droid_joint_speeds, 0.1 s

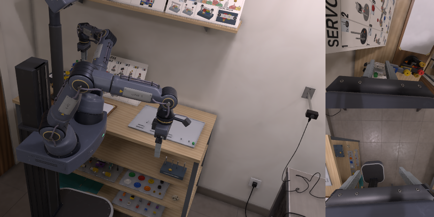R joints -16 31 -7 71 -16 82 13, 527 -188 360, 0 0 -100, 0 -100 0, 110. L joints 103 42 -51 52 48 84 -140, -231 693 237, 0 0 -100, 2 -100 0, 30. Torso joints 585. Base. Camera 665 -1159 1136, -13 84 -52, 96 23 13

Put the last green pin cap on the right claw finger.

[0.00, 0.00, 0.00, 0.00, 0.00, 0.00, 0.00, 0.00, -0.79, -0.39, -0.09, 0.87, -0.28, -0.50, 0.14, 0.72, 0.000, 0.000, 0.000, 0.00]
